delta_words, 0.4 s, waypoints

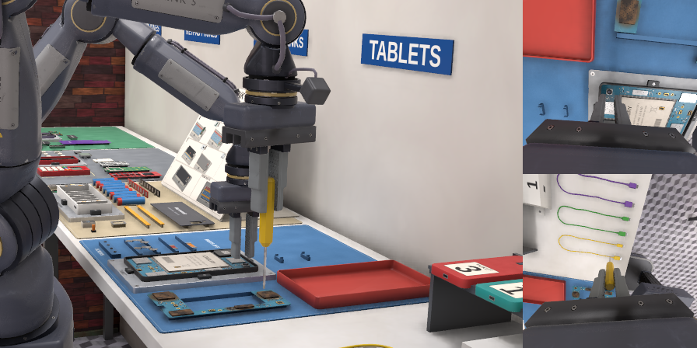R 16 226 1047, 0 100 0, -77 0 -63, 15. L -16 406 1465, 0 100 -1, -91 0 -41, 15. Base. Camera 1301, 1 18 98, 100 -4 0

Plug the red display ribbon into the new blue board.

R away 1 close 15 L left 110 away 109 tipnear 11 tipright 5 B500500500
